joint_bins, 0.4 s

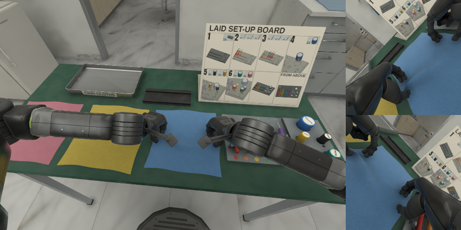R joints 46 42 -62 132 27 -87 58, 393 -107 15, 2 0 -100, 97 26 2, 28, tips 15 27 124, 24 71 126, 6 70 125, -10 40 65, -22 39 59. L joints 73 44 -92 132 32 -79 78, 389 92 15, 2 0 -100, -97 25 -2, 26, tips 16 -27 124, 23 -69 125, 6 -69 125, -10 -40 66, -21 -39 60. Torso joints 281. Base. Head 6 49. Camera 93 8 515, 62 6 -78, 10 -100 0

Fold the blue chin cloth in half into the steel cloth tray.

129 128 128 128 129 127 128 93 128 127 129 128 127 128 128 128 128 128 128 129 128 128 128 129 128 129 128 129 127 128 89 127 131 129 128 128 128 128 128 128 128 128 128 128 128 128 128 128 128 128 128 128
